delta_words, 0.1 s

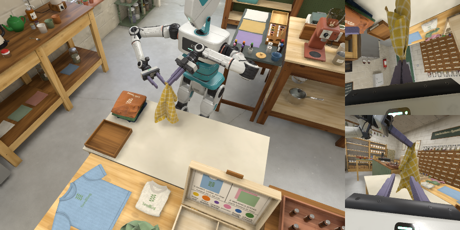R -79 962 1073, 53 -3 -85, -85 1 -53, 52. L -16 824 935, -67 42 -61, 67 0 -74, 3. Base. Camera 2018, 0 76 64, 100 0 0

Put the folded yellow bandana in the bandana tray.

R right 2 near 10 tipnear 1 ccw 5 tipright 1 close 9 L right 2 away 1 cw 4 tipleft 1 open 1
